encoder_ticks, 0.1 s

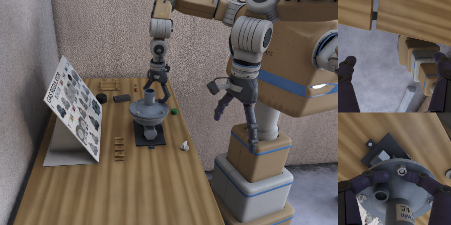R joints 104 33 -119 107 -66 4 41, 374 -255 122, 0 1 -100, -52 85 0, 19, tips 0 -16 130, 0 19 132. L joints 137 31 -127 99 -75 36 -120, 398 295 321, 0 0 -100, 0 -100 0, 126, tips 0 75 146, 0 -74 147. Torso joints 549. Base. Camera 811 786 714, -38 -78 -49, -91 40 5
3227,2426,694,3268,1302,2092,2511,19,0,-16,130,0,19,132,3605,2403,608,3174,1194,2460,682,126,0,75,146,0,-74,147,549,0,0,2048

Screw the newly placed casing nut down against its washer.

3221,2404,708,3293,1295,2079,2558,15,0,-16,130,0,14,130,3605,2403,608,3175,1194,2460,682,126,0,75,146,0,-74,147,549,0,0,2048
